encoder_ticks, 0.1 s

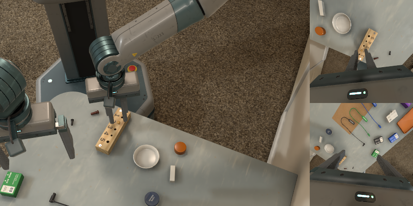R joints 104 16 -90 66 -80 98 -129, 718 -84 222, 0 0 -100, 0 -100 0, 128. L joints 110 25 -118 112 100 -66 80, 542 96 57, 0 1 -100, 0 -100 -1, 26. Torso joints 575. Camera 1120 97 956, -56 10 -82, 18 98 0
3226,2226,1022,2802,1143,3167,584,128,3296,2331,704,3319,3187,1294,2962,26,575

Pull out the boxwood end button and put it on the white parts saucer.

3227,2226,1022,2802,1143,3167,585,128,3279,2333,698,3319,3167,1307,2967,26,575
